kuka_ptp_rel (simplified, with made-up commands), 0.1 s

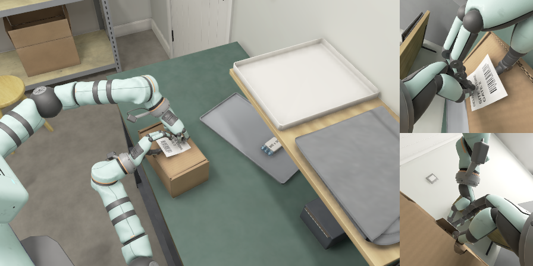R joints 62 3 -51 91 -27 -102 101, 597 57 978, 89 -17 -42, 41 -9 91, 40, tips 13 10 103, 17 62 105, 4 63 105. L joints 92 44 -59 72 120 -69 -26, 648 47 957, 25 -5 -97, -12 99 -8, 0, tips 10 -35 102, 19 -39 104, 3 -41 106. Torso joints 166. Base. Camera 197 -520 1856, 44 47 -77, 74 -68 1

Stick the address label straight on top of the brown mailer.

R: GRIP(41.1)
R: SET_thumb({thumb_x -0.1, thumb_y 1.4, thumb_z 0.6})
L: GRIP(0.3)
